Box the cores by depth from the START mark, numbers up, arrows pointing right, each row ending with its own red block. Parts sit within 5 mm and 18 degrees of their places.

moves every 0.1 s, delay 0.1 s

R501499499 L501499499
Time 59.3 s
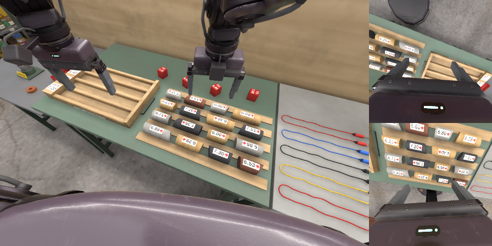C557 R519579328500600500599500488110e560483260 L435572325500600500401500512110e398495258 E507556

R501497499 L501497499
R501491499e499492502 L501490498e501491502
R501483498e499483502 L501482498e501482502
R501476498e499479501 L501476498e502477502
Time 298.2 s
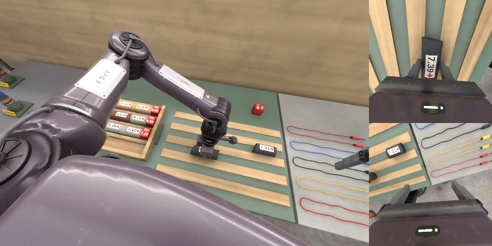C557 R621603273500600500590500456110e613508202 L523660312500600500476500403047e463555335 E526557

L500472500
L499454500501499500500
L494453501501496500500
L489464503500492500500e486476500
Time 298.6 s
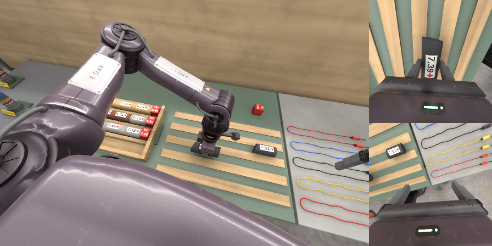C558 R621603273500600500590500456110e612508202 L523649312500600500477500403047e460549335 E526557

L481479507500485500500e483476499
L474490511500479500500e474487500
L468497513500475500500e467498500
L464498514500472500500e460502499
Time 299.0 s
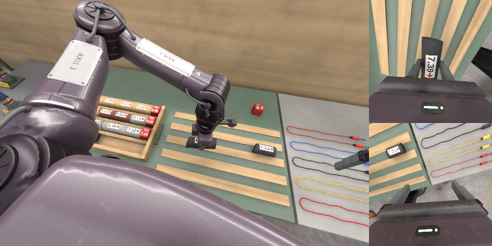C558 R621604273500600500590500456110e612508202 L516640316500600500498500400047e451541335 E526557

L462498513500471500500e460503496
L462498511500471500500e461503493
L463498510500471500500e460504491
L462498510500471500500e460504488
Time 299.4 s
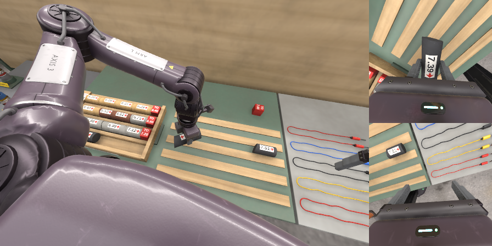C558 R621603273500600500590500456110e613508202 L500639321500600500541500409047e434542333 E526557

L462498509500471500500e460504485
L462498508500471500500e460505482
L462497508501471500500e462505480
L461497507500471501500e466505479
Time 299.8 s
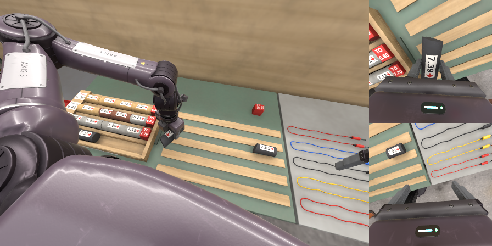C558 R621603273500600500590500456110e613508202 L484639326500600500577500436047e415543326 E526557

L461498505500471501500e466506476
L462499504500471500500e468506473
L462498503500471500500e468509470
L462497503500471500500
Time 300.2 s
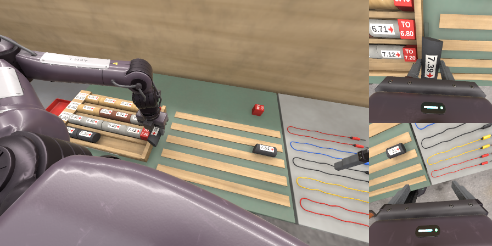C558 R621604273500600500590500456110e613508202 L467640329500600500597500477047e399547315 E526557

L461498501501471500500
L461497501501471500500
L462497499500471501500
L462498499500471501500
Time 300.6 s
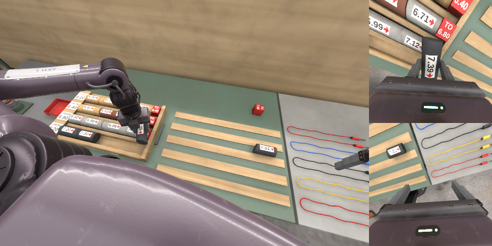C558 R621604273500600500590500456110e613508202 L450640330501600500598499522047e386552298 E526557

L462498498500471500500
L463498496500471500500e487499467
L462498495500471500500e490491470
Re500501502 L462498494500471500500e493486472
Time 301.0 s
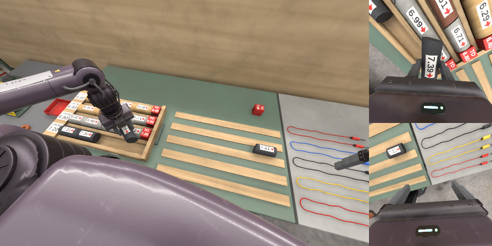C558 R621604273500600500590500456110e613508202 L433640329500600500578500563047e379555282 E526557

L463497494500471501500e495483474
L464497494500472501500e497480478
L469499494500476500500e498483481
L475501494500481500500e499492485
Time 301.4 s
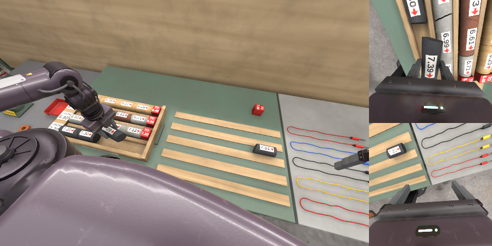C557 R621604273500600500590500456110e614508203 L416640327500600500543500590047e377547270 E526557

L484500496501488501500
L493500497500494501500
L498499498
hold
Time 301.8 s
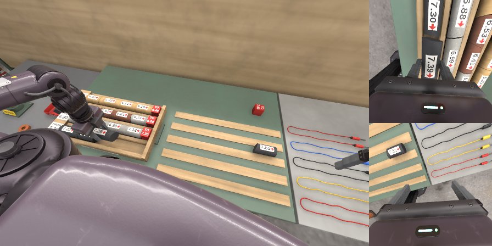C557 R621603274500600500590500456110e614508203 L408641326500600500524500597047e377544266 E526557

hold
hold
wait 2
L502497498
hold
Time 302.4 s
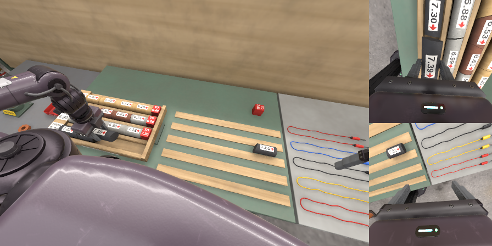C557 R621603274500600500590500456110e614508203 L408641326499600500524500597047e377544265 E526557

hold
L501498498
L501503498500499499500
L501509498
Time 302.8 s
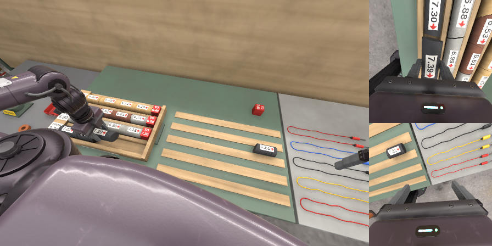C558 R621603274500600500590500456110e614508203 L409641325499600500524500597047e377544265 E526557

L500515498
L500518499
L500517499
L500515499
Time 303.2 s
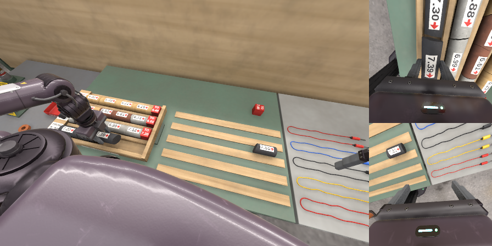C557 R621603274500600500590500456110e614508203 L409648325500600500523500597047e377545268 E526557

L500512499
L499508499
L498504498
L498501499
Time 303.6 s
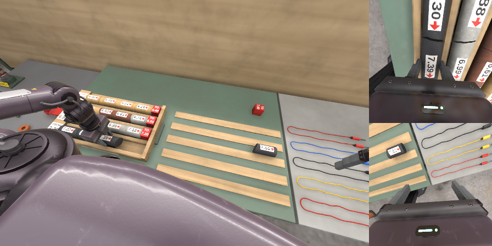C558 R621603273500600500590500456110e614508203 L408655325500600500523500597047e377545272 E526557

L499499499
L501498499
L501498499
hold
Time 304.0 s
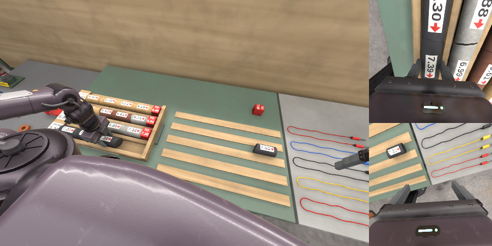C558 R621603273500600500590500456110e614508203 L408656326500600500523500597047e377545272 E526557

hold
L500499498501500500516
hold
hold
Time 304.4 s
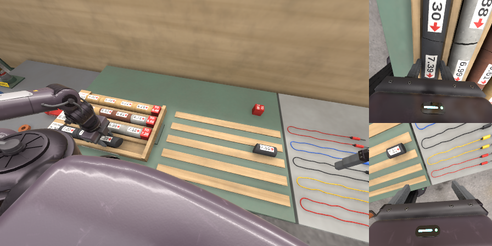C557 R621603274500600500590500456110e613508203 L408656326500600501523499597047e377545272 E526557

hold
hold
hold
L500498499
L500492499
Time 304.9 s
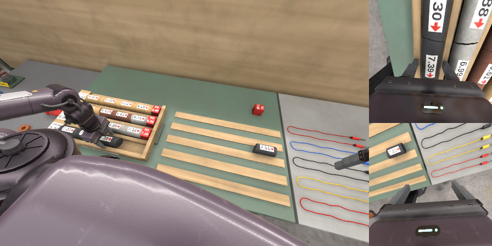C557 R621603274500600500590500456110e613508203 L407656326500600500523500597063e377545272 E526557

L501484499e499501493
L502473500e499502490
L504465499e500500490
L513473500e500501498
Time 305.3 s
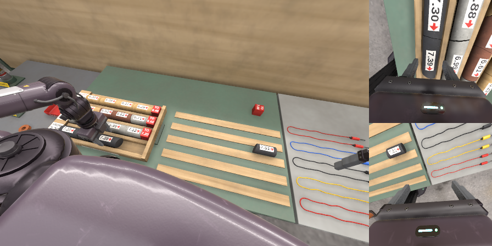C557 R621604274500600500590500456110e614508203 L408648326500600500523499597063e377545268 E526557

L524487501
L536495503
L546499504
L552500504
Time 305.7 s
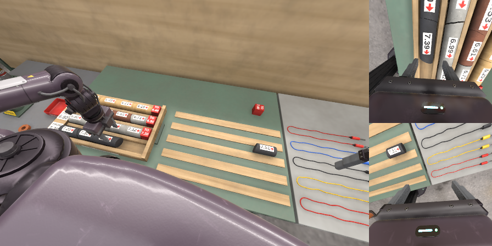C557 R621603274500600500590500456110e613508203 L421642327500600501523499597063e377546272 E526557

L553499503
L554499502
L554499501
L554500501
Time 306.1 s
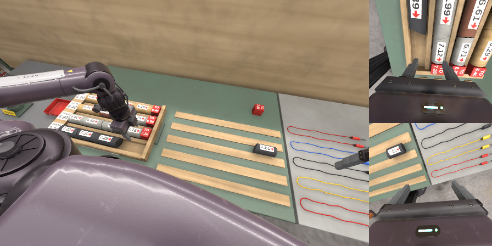C557 R621603274500600500590500456110e613508203 L444642329500600500523500597063e382551291 E526557

L554500501500500500500e535510551
L554499500
L555499499e544503545
L554500497e551496542
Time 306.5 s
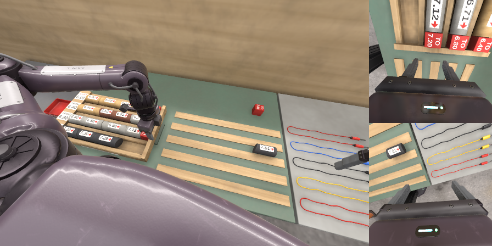C558 R621604273500600500590500456110e613508202 L468642329500600500523500597063e397556313 E526557

L554499498e554486538
L554499497e558482533
L554499497e561481525
L553499496e559484519
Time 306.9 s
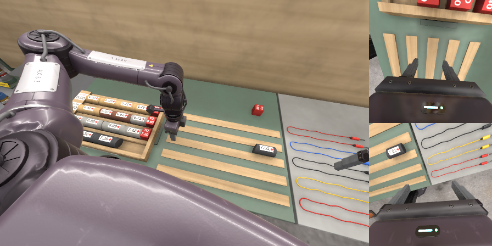C558 R621604273500600500590500456110e613508202 L493643329500600500523500597063e420552329 E526557

L553499495e560487512
L553499495e558492507
L553499494e556500502
L554499493e555501498
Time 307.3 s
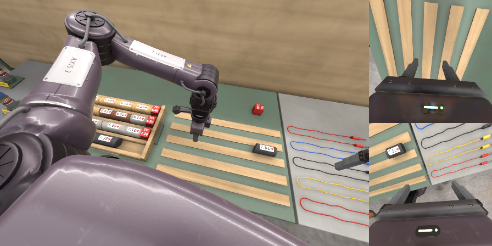C558 R621604273500600500590500456110e613508202 L516642327500600500523500597063e446545336 E526557

L552500492e555494493
L553500493e556495488
L552502492e552502485
L550505491
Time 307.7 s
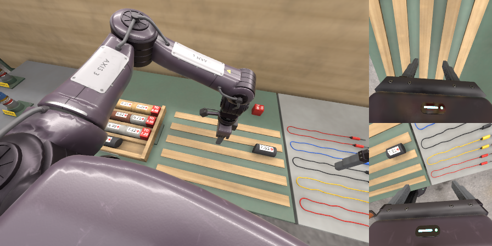C558 R621604273500600500590500456110e612508202 L540643324500600500523500597063e470543333 E526557

L548506492
L540506492
L530506493
L518504496
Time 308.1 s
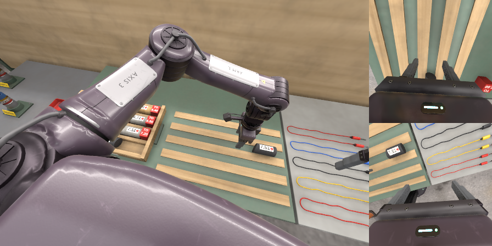C558 R621603273500600500590500456110e612508202 L560645321500600500523500597063e490547324 E526557

L507502498
L501500500
hold
hold
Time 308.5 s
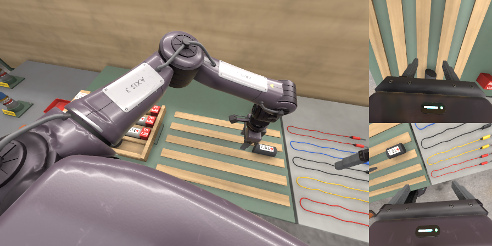C558 R620603273500600500590500456110e612508202 L564646320500600500523500597063e495549321 E526557

hold
hold
hold
L497499500
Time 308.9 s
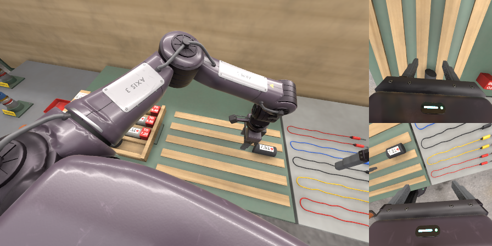C557 R621603273500600500590500456110e612508202 L564646320500600500523500597063e495549321 E526557

L496499501
hold
hold
hold
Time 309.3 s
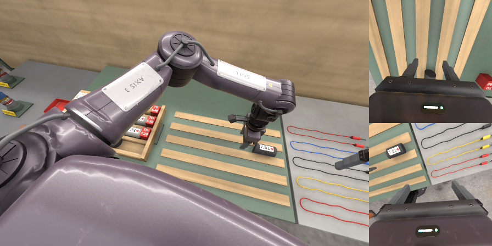C558 R621603273500600500590500456110e612508202 L564646321500600500523500597063e494549321 E526557

B500498500
B503490500
B507478500
B510466500
B511458500
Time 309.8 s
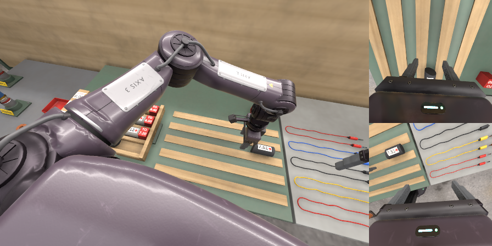C558 R622602273501600500590499456110e615508202 L565646321501600500523500597063e497549321 E526557

B512456500
B512459500
B509467500
B506479500
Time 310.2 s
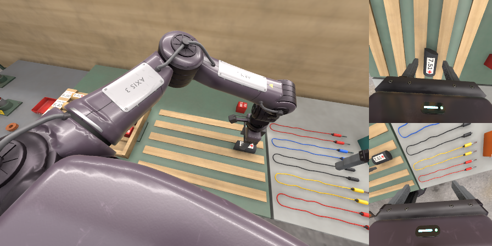C557 R620604273499600500590501456110e611508203 L563646321500600500523500597063e493549322 E526557

B502492500
hold
hold
hold
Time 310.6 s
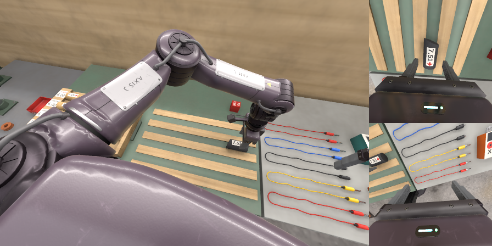C557 R619603273500600500590500456110e611507202 L562646321500600500523500597063e493549322 E526557

hold
hold
hold
hold
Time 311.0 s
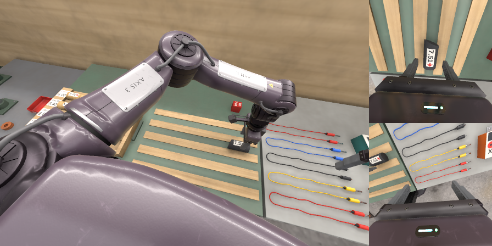C557 R621603273500600500590500456110e612508202 L564646321500600500523500597063e495549321 E526557

hold
hold
L498507499
L499516499
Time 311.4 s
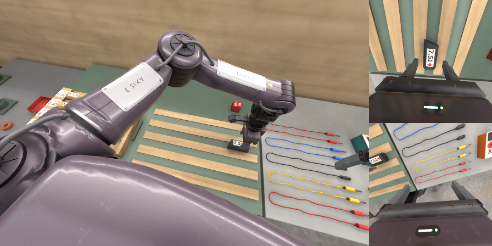C558 R620603273500600500590500456110e612508202 L564646321500600500523500597063e494549322 E526557

L499521499
L498522499
L498520500
L498515500
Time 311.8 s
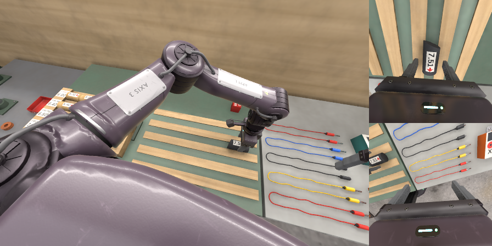C557 R621603273500600500590500456110e612508202 L563655321500600500523500597063e495554321 E526557

L499509499
L499504499
hold
hold
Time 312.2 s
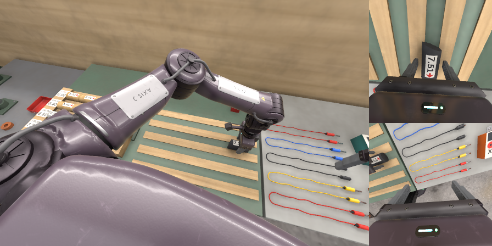C558 R621603273500600500590500456110e612508202 L564660321500600500523500597063e497557320 E526557

hold
L498499500500500500467
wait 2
L499500499
hold
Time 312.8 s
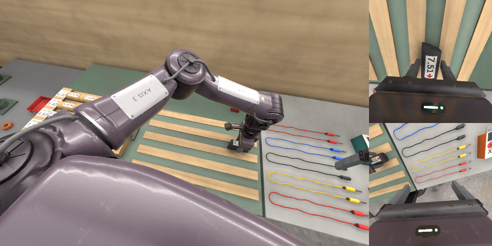C558 R621603273500600500590500456110e612508202 L563660321500600500523500597047e496557320 E526557

hold
L499496499
L499491499
L498477500
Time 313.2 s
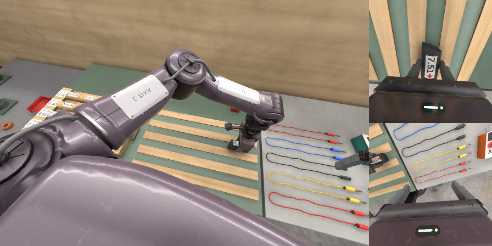C558 R621603273500600500590500456110e612508202 L563659320500600500523500597047e496557319 E526557

L497460499
L494454500e492471507
L487460501
L477474503
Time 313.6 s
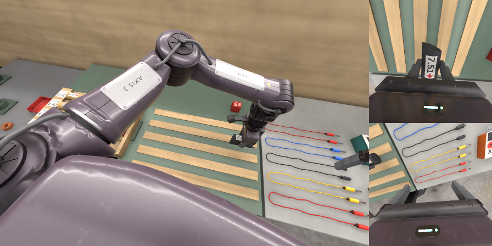C558 R620604273500600500590500456110e612508202 L562644321500600500523500597047e493549322 E526557

L466488506e473483514
L456496507e465484516
L449497507e458490517
L447498506e456495515
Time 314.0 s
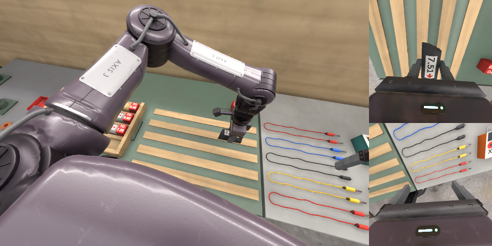C558 R620603273500600500590500456110e612508202 L546639323500600500523500597047e480541329 E526557

L447499506e455497512
L447498505e455495508
L447498505e453495505
L446498504e450498502
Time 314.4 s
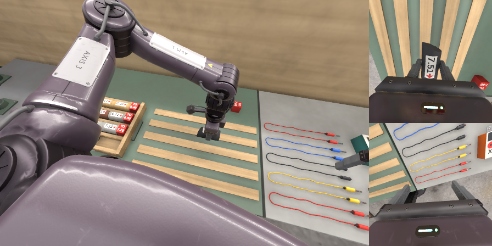C558 R621603273500600500590500456110e612508202 L523639326500600500523500597047e459538334 E526557

L446498504e449500498
L446499503e449503494
L447499502
L447498502
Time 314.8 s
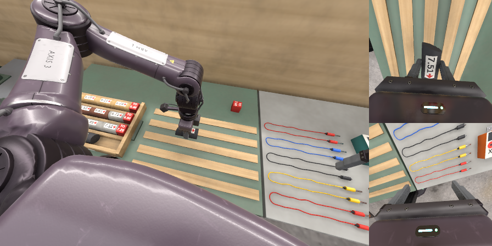C558 R621603273500600500590500456110e613508202 L500639328500600500523500597047e436538333 E526557

L446498501
L446498501
L447499500e449507470
L447499500e452509465
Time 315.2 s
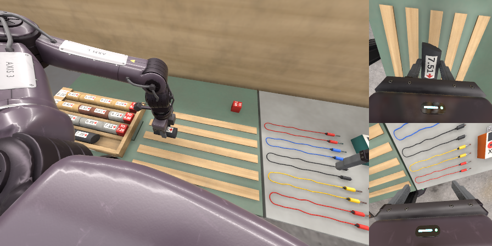C558 R621603273500600500590500456110e613508202 L476639329500600500523500597047e411541324 E526557

L447498499
L448498498
L448499497
L448499496
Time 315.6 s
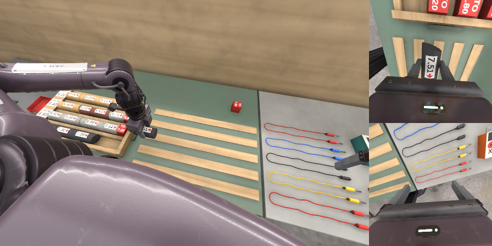C558 R621603273500600500590500456110e613508202 L454640328500600500523500597047e390548305 E526557

L447498496e475515448
L447498496e482499453
L446498495e487491456
L448498495500500500500e491487461
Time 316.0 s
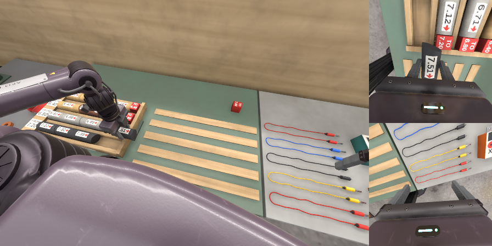C557 R621603273500600500590500456110e613508203 L430640327500600500523500597047e379555281 E526557

Re500498503 L450498495e495480467
L456499495e499477477
L465501495e501479486
L477501497e501484492
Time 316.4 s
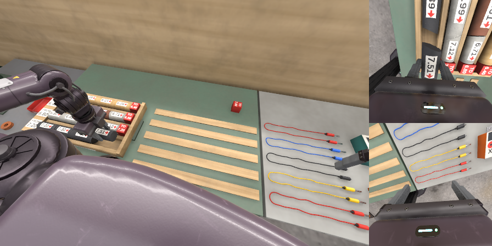C557 R621603274500600500590500456110e614508203 L410640325500600500523500597047e376547265 E526557

L488500498
L495499498
hold
hold
